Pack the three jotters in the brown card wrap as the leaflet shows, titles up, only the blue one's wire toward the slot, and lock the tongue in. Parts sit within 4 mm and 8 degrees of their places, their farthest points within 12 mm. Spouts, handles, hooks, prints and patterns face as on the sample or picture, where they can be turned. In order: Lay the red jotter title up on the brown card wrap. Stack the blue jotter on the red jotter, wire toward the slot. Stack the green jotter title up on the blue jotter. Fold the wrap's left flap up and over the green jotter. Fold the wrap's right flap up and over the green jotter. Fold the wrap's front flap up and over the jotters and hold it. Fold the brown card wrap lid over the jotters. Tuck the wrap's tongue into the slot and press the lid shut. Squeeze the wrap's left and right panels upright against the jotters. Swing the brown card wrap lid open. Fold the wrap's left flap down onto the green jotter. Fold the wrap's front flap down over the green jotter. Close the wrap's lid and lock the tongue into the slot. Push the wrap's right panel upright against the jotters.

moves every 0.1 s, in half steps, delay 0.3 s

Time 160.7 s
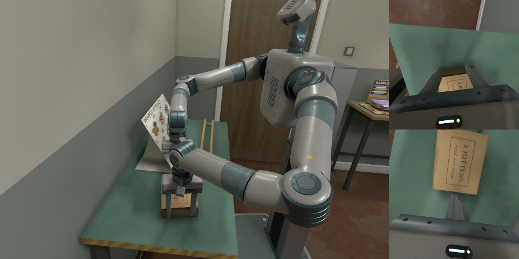C525 R490659462502599484401500488000e496580558 L497659410498599515401500488070e568585352

hold
R501496503498500499500
hold
hold
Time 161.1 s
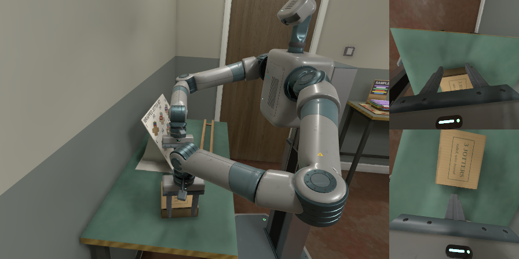C525 R491656465502598480401500488000e496580563 L498656408497598520401500488070e571582349

hold
hold
L503496502
hold
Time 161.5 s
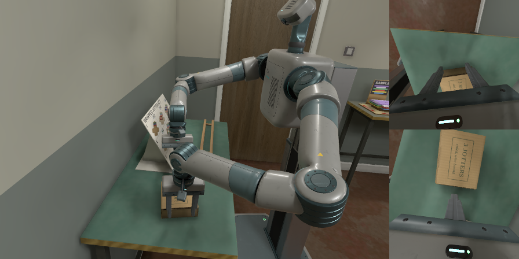C525 R490656465503598479401500488000e496580564 L498656408498598520401500488070e571582349

hold
L502498504
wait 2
R510492485497500501500
R520484468493500500500
R533476438488500499500
R543472416484500499500
R554476396480500498500
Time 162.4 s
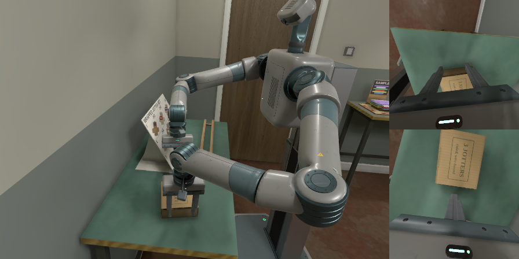C525 R491655464503598479401500488000e496580563 L498656408498598520401500488070e571582349

R559484390477500499500
R558494394477500499500e516530441
R552500407480500498500e516528448
R539510432484500499500
